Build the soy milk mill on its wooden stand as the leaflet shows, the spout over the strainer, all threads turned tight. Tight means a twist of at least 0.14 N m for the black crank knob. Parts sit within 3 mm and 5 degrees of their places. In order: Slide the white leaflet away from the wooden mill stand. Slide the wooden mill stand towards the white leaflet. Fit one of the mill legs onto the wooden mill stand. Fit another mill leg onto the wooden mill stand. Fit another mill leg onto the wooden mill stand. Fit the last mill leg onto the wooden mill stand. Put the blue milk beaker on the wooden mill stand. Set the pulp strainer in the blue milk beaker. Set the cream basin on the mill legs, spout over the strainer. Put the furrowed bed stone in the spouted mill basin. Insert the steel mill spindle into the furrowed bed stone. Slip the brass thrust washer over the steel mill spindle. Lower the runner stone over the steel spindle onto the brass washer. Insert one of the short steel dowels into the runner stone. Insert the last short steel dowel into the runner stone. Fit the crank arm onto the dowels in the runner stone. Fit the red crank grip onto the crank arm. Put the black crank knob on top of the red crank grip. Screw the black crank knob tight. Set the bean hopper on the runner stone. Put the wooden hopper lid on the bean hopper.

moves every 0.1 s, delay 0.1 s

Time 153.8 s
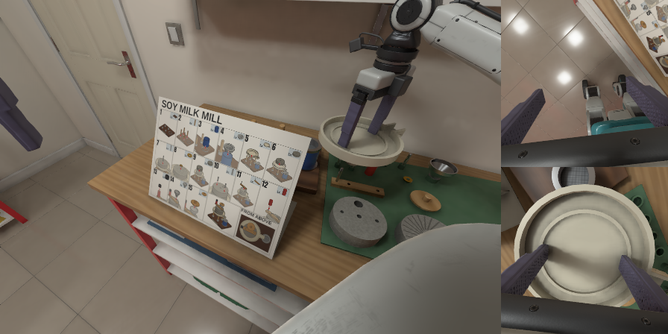C543 R572576359500600500585500552112e617531303 L427532285500600500586500550128e404479214 E470543

B500500516
B500500517
B500500517
B500500517
B500500517
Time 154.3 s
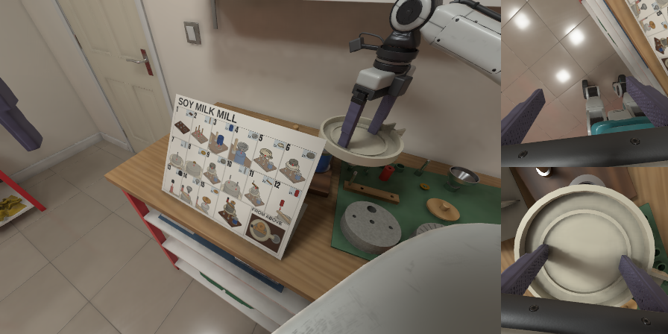C543 R572576359500600500585500552112e617531302 L427532285500600500586500550128e404479215 E470543

B500500516
B500500515
B500500514
B500500513
B500500512
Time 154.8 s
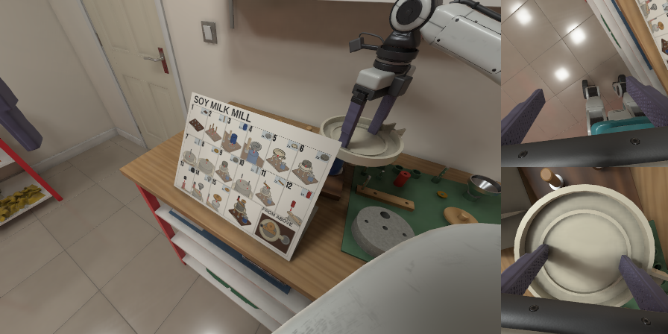C543 R572576359500600500585500552112e617531303 L427532285500600500586500550128e404479214 E470543

B500500510
B500500508
B500500506
hold
B500500501
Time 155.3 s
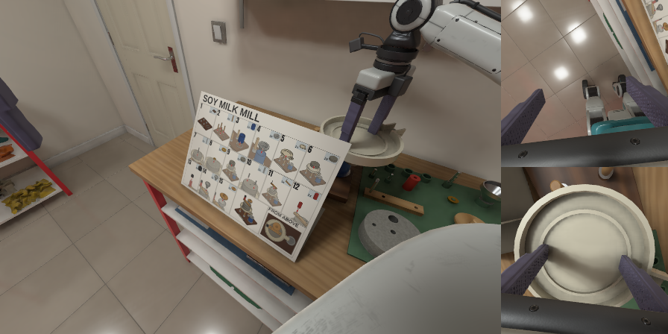C543 R572576359500600500585500552112e617531303 L427532285500600500586500550128e404479214 E470543

hold
hold
R500499499
hold
hold
R499497500
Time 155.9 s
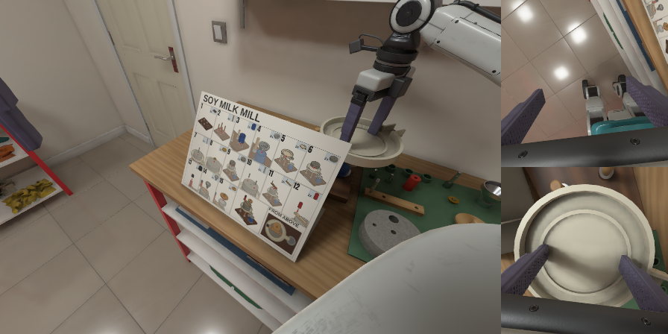C543 R572577359500600500585500552112e617531303 L427532285500600500586500550128e404479214 E470543

hold
hold
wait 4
R495492504500504500500
R489488510500508500500
R481490516500512500500
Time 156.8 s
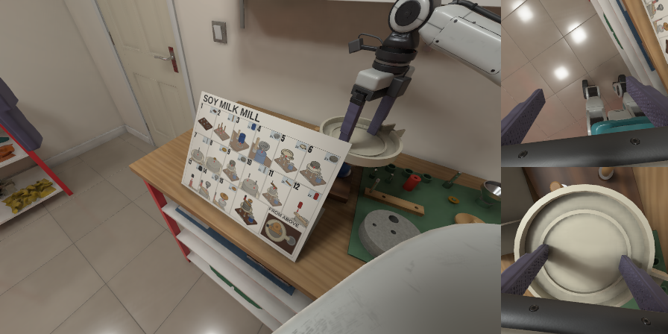C543 R570575360499600499587501549112e615529305 L427532285500600500586500550128e404479214 E470543

R477495520501515500500
R476499522501516499500
R476500523500516499500
R475500523500516500500
R474500523501516500500
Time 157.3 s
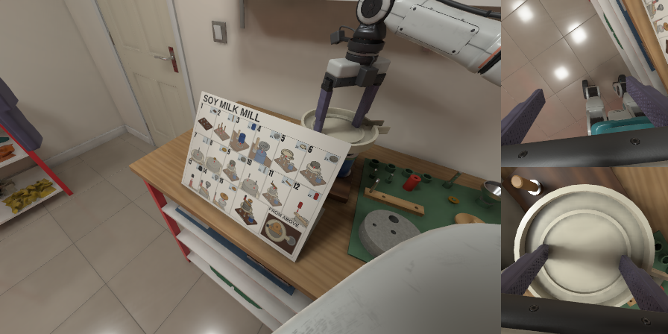C543 R558575372500600499598500521112e602523316 L427532285500600500586500550128e404479214 E470543

R475500522501517500500e473489516
R475501522501517500500e472490515
R476502523501516500500e470493515
R477504521501515500500e470496514
R482507516501512499500
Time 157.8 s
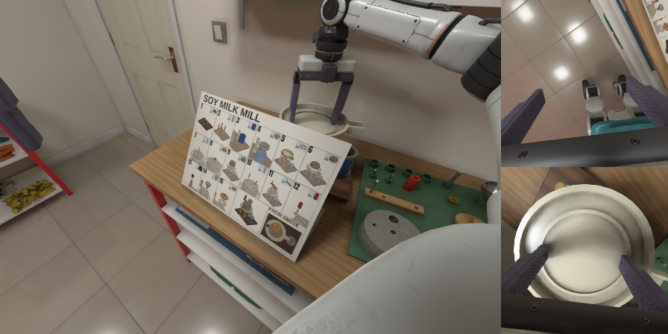C543 R544578384499600499599501489112e586519324 L427532285500600500586500550128e404479214 E470543

R488509511501508499500
R494505506501504500500
hold
hold
hold
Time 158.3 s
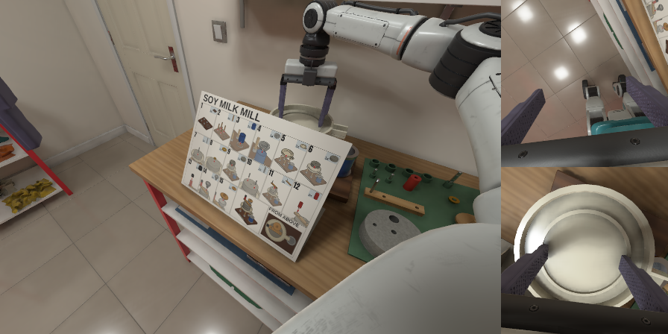C543 R540582389500600500598500478112e582520326 L427532285500600500586500550128e404479214 E470543

hold
R500497499
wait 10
R500497499
R500499499
R500501500
R501503500
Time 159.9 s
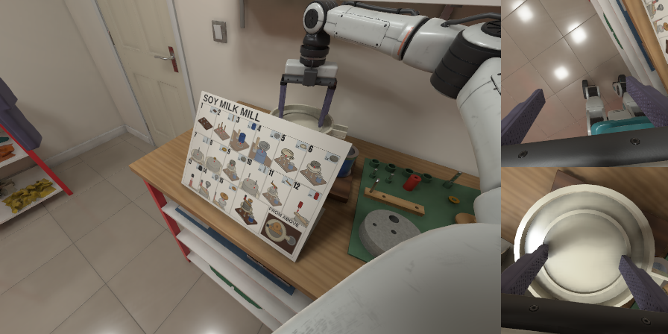C543 R540582388500600500598500479112e582521326 L427532285500600500586500550128e404479214 E470543

R501503499
R500502499
R500502499
R500502499
R500504499
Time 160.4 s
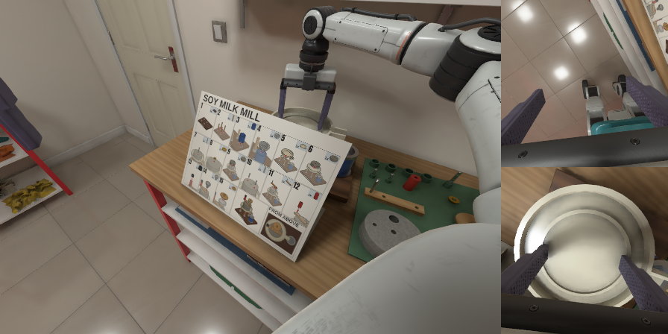C543 R540585389500600501598500479112e582522326 L427532285500600500586500550128e404479214 E470543

R501507500
R501509500
R501512500
R501514500
R501501501499500500500
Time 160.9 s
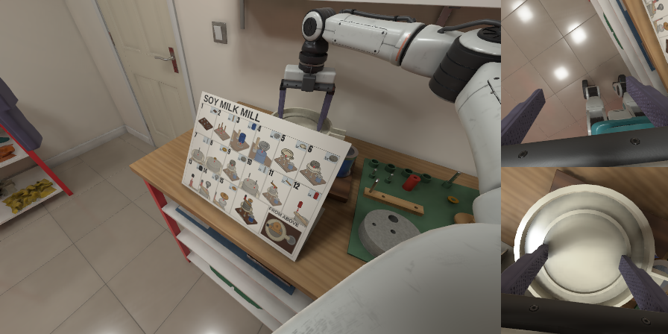C542 R540585389500600502598501478112e583522327 L427532285500600500586500550128e404479215 E470543

hold
hold
hold
hold
hold
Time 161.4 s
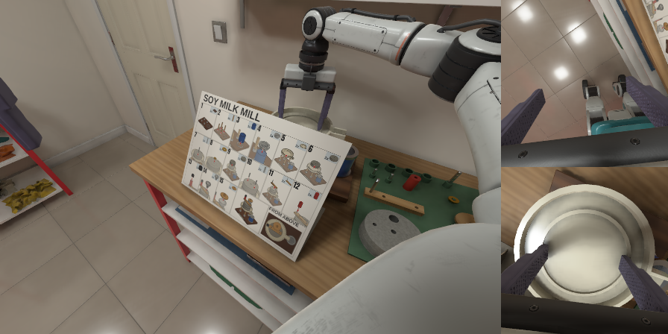C543 R540585389500600501598500478112e582522327 L427532285500600500586500550128e404479215 E470543

hold
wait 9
R500501499499499500500
R501501499498498501500
R501502500
R500504500
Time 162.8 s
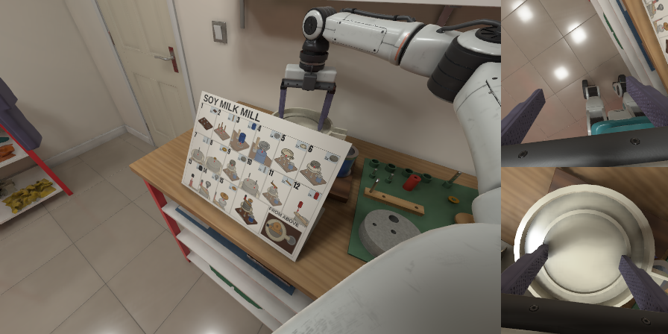C543 R540585389500600500598500480112e582522327 L427532285500600500586500550128e404479215 E470543

R499507500
R500509500
R500511500
R500514499
R500516499
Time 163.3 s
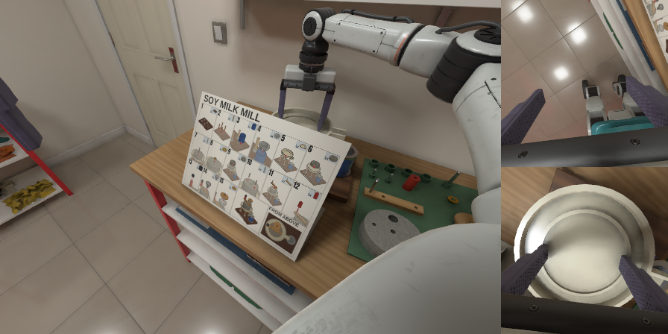C542 R540585389500600501598500479112e582522327 L427532285500600500586500550128e404479215 E470543

R501502501499500500500
hold
R500502502
hold
hold
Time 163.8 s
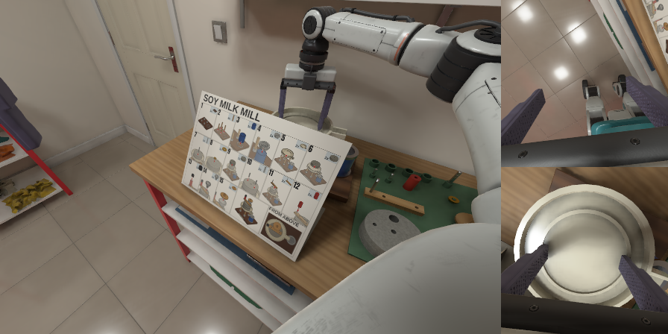C543 R540584389500600500598500479112e582522327 L427532285500600500586500550128e404479215 E470543

hold
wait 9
R500502500
R500502499499499501500
R500502498
R499504499
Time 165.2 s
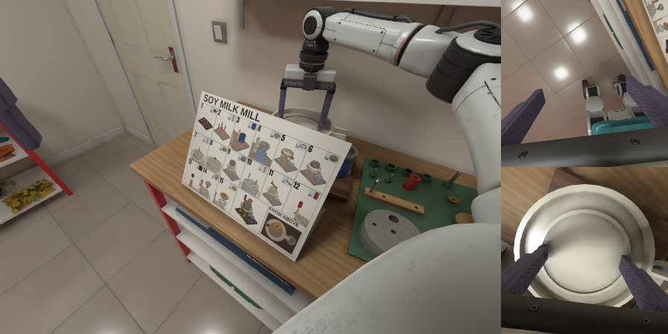C543 R540585389500600500598500480112e582522327 L427532285500600500586500550128e404479215 E470543

R499506499
R500509500
R500511500499500501500
R500513500
R500502502500500500500
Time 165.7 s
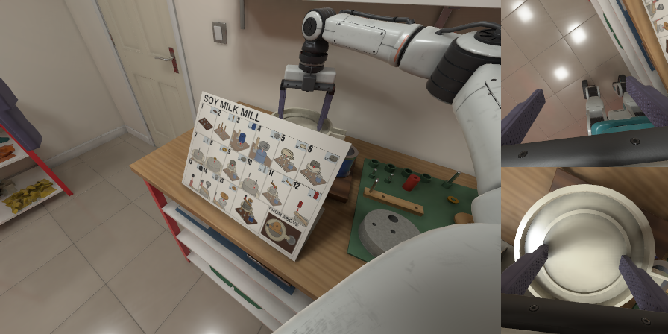C542 R540585389500600501598501479112e582523327 L427532285500600500586500550128e404479215 E470543

R501502500499500500500
hold
R500502499
hold
hold
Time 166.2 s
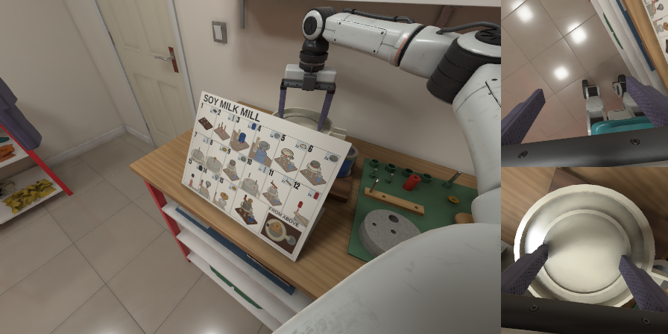C543 R540585389500600500598500479112e582523327 L427532285500600500586500550128e404479215 E470543

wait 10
R500502499499500501500
R499502499
R499504500
R499506500
R499509500
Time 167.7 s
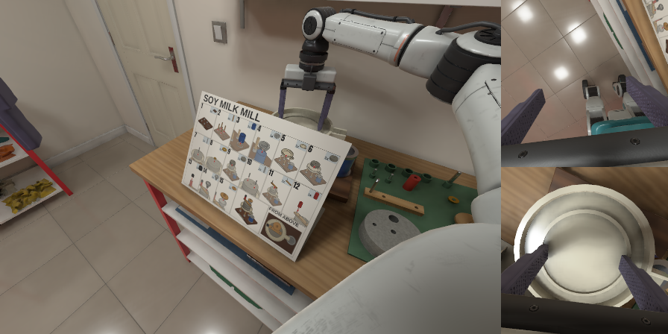C543 R540585389500600500598500479112e582523327 L427532285500600500586500550128e404479215 E470543

R500511500
R500513500
R501516500
R500502501
hold
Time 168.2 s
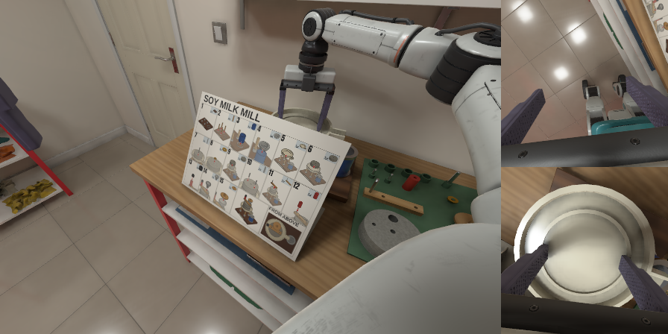C542 R540585389500600501598501479112e582523328 L427532285500600500586500550128e404479215 E470543

hold
hold
hold
hold
hold
hold
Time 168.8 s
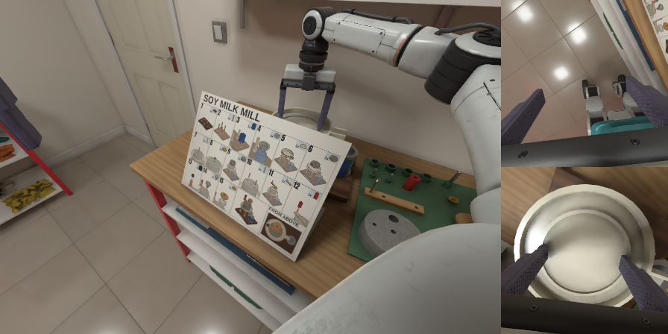C543 R540585389500600499598500479112e582523327 L427532285500600500586500550128e404479215 E470543

hold
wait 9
R500502500
R501503500
R500505500
R500507501
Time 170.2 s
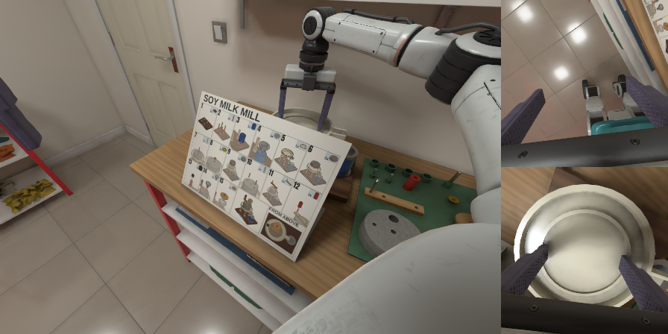C543 R540585389500600500598500479112e582523327 L427532285500600500586500550128e404479215 E470543

R500510501
R500512501500499501500
R500514500
R500502502500500500500
R501502501499500500500
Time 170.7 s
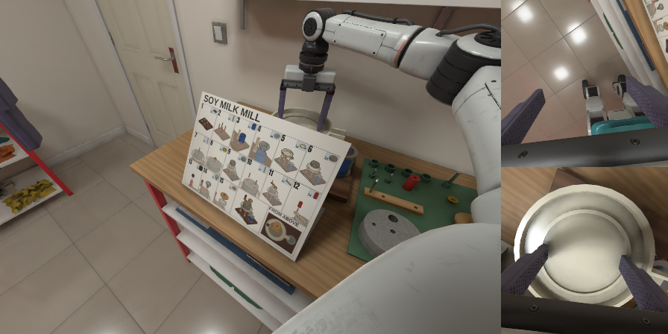C542 R540585389499600501598501479112e582523328 L427532285500600500586500550128e404479215 E470543

hold
hold
hold
hold
hold
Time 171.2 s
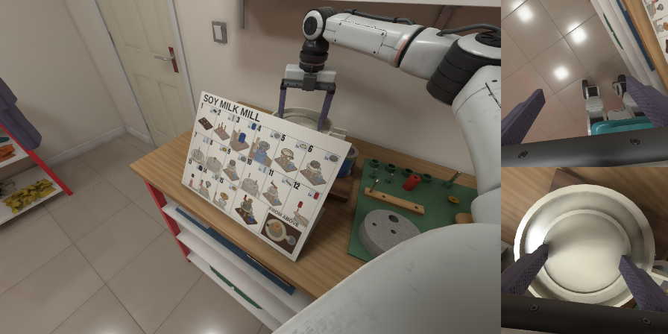C543 R540585389500600501598501479112e583523327 L427532285500600500586500550128e404479215 E470543

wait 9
R500502500499500501500
R500502501
R499503502
R499505501
R500508500
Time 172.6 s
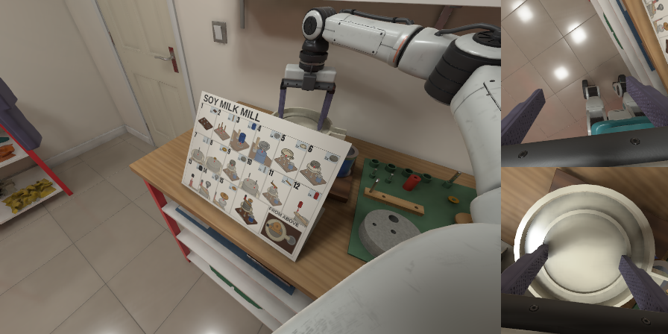C543 R540585389500600500598500479112e582523327 L427532285500600500586500550128e404479215 E470543

R500510500
R501513500
R501515500
R500502502499500500500
hold
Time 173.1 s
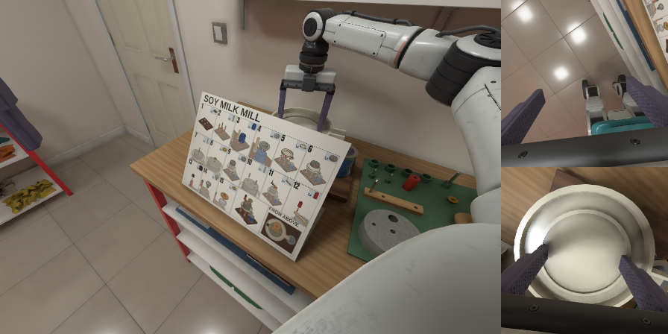C542 R540585389500600500598500479112e582524327 L427532285500600500586500550128e404479215 E470543

hold
hold
hold
hold
hold
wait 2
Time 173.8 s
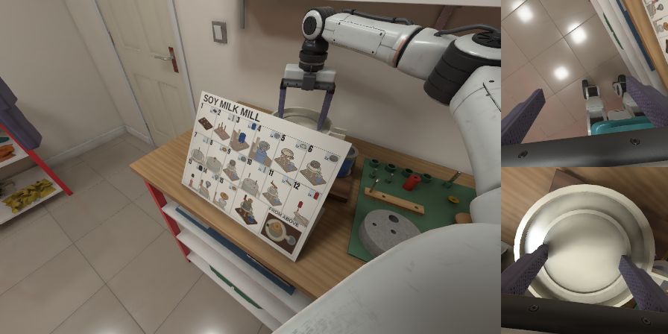C543 R540585389500600500598500479112e582524327 L427532285500600500586500550128e404479215 E470543

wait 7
R500502500499499501500
R501502499
R501502499
R501504499
R500507500
R500509500
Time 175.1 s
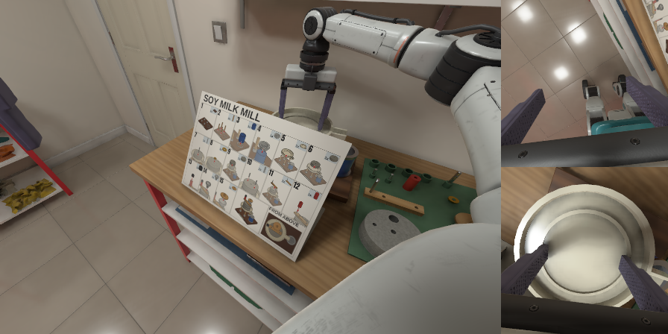C543 R540585389499600500598500480112e582524327 L427532285500600500586500550128e404479215 E470543

R500512501
R500514501
R501502501500500500500
R502502500499500500500
hold
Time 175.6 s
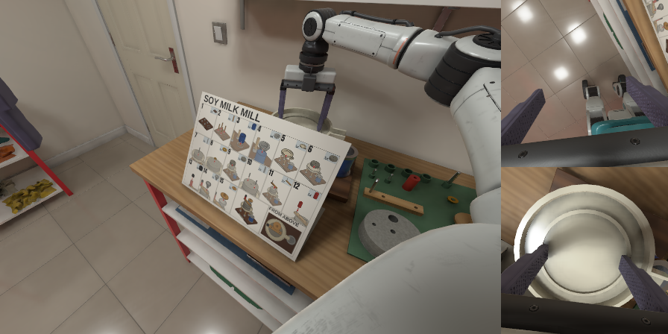C543 R540585389499600500598501479112e583524327 L427532285500600500586500550128e404479215 E470543

hold
R500502500
hold
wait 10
R500502500
R499502499
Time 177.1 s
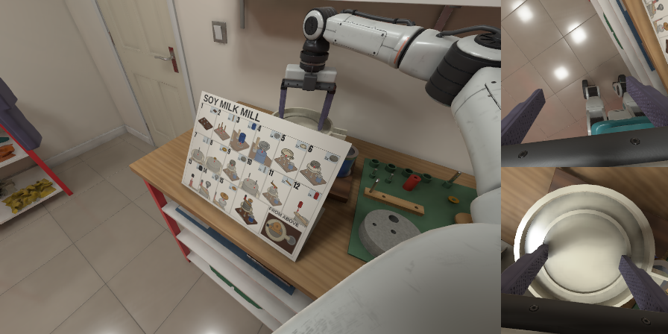C543 R540585389499600500598501479112e583524327 L427532285500600500586500550128e404479215 E470543

R498503499
R499505500
R499508500
R500510500
R501513500
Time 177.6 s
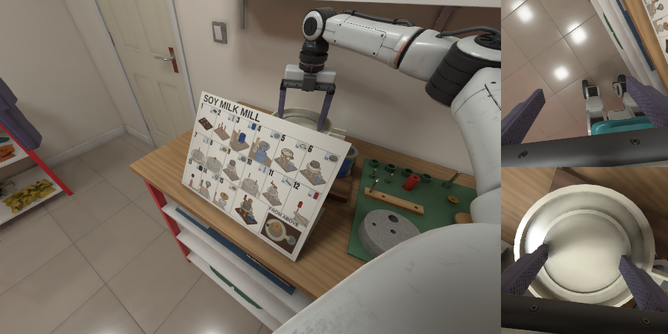C542 R540585389499600501598501479112e583524327 L427532285500600500586500550128e404479215 E470543

R501515501
R500502501499500500500
hold
hold
hold
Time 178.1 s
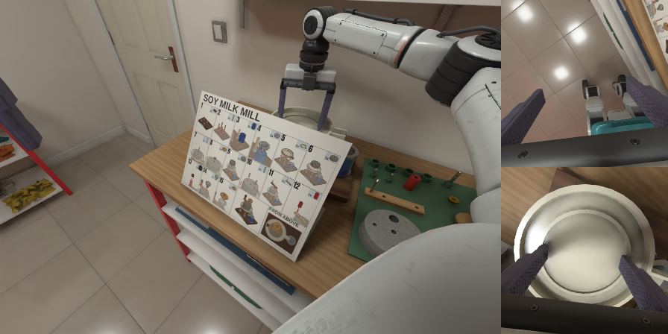C543 R540584389499600500598501479112e583524327 L427532285500600500586500550128e404479215 E470543

hold
hold
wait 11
R500502500499499500500
R501502501
R501503501499499500500
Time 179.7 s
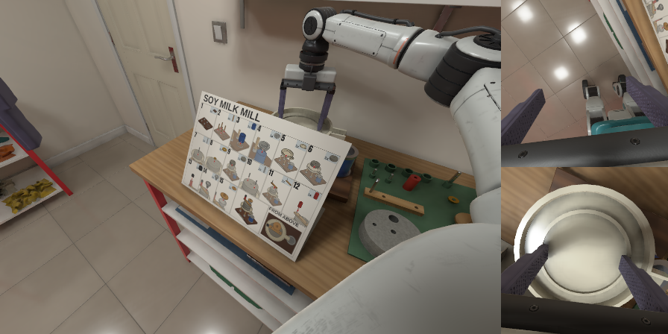C543 R540585389499600500598500479112e582524327 L427532285500600500586500550128e404479215 E470543

R501505501
R500507500
R500510500
R501512500
R501515500
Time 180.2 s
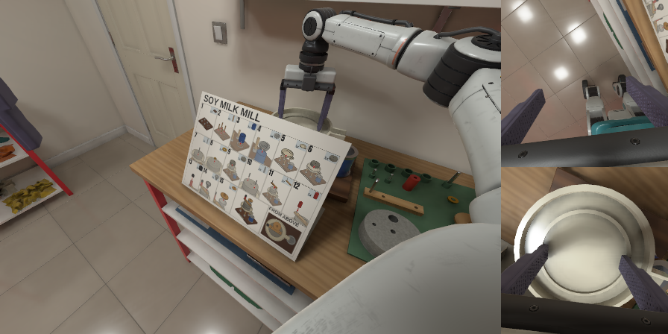C542 R540585389499600500598501480112e582524328 L427532285500600500586500550128e404479215 E470543

R500502502500500500500
R502502502499500500500
hold
hold
hold
